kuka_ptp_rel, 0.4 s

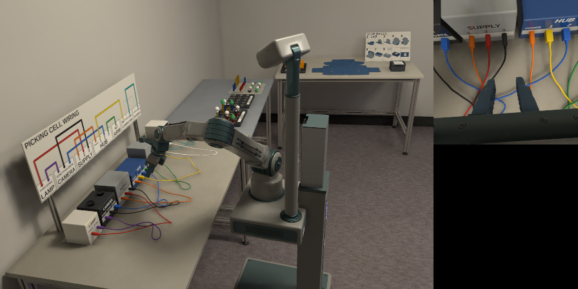R joints 104 -48 95 115 73 50 -47, 573 137 139, 46 5 -89, 11 -99 0, 30. Torso joints 483. Base. Camera -282 1405 980, 34 -83 -44, -94 -34 -8

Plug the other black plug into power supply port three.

PTP_REL {A1 -11.89, A2 3.33, A3 -10.64, A4 7.17, A5 -5.30, A6 0.74, A7 1.48}
